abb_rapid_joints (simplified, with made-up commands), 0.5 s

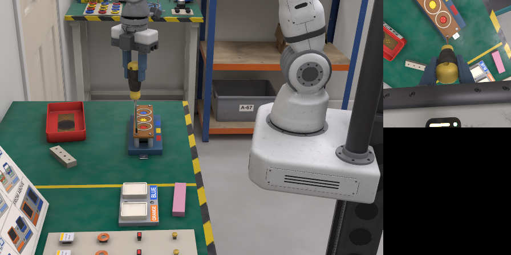R joints -11 12 116 0 51 -63, 486 84 232, 1 1 -100, -96 28 0, 31. Torso joints 500. Base. Camera 135 1241 691, 15 -88 -45, -98 -19 4
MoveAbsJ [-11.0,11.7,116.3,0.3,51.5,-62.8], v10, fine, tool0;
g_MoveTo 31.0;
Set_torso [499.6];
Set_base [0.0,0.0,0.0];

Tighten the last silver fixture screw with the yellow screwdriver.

MoveAbsJ [-11.4,12.0,117.3,-0.1,50.1,-104.4], v20, fine, tool0;
g_MoveTo 0.5;
